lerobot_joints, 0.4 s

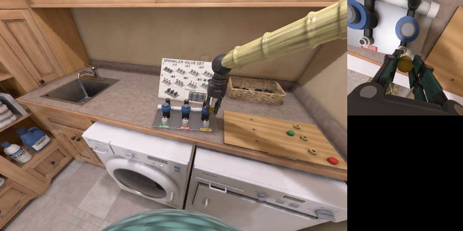R joints 143 25 33 108 -46 -58 48, 697 -144 146, -1 0 -100, -6 -100 0, 29. Torso joints 659. Base. Camera 135 8 557, 76 7 -65, 10 -100 0
{"j1.pos": 143.0, "j2.pos": 24.8, "j3.pos": 32.8, "j4.pos": 108.1, "j5.pos": -45.5, "j6.pos": -58.2, "j7.pos": 48.0, "grip.pos": 26, "t1.pos": 659.5, "forward.pos": 0.0, "left.pos": 0.0, "turn_left.pos": 0.0}

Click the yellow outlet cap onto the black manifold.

{"j1.pos": 139.6, "j2.pos": 23.5, "j3.pos": 32.6, "j4.pos": 109.0, "j5.pos": -48.0, "j6.pos": -54.1, "j7.pos": 48.4, "grip.pos": 0, "t1.pos": 660.0, "forward.pos": 0.0, "left.pos": 0.0, "turn_left.pos": 0.0}
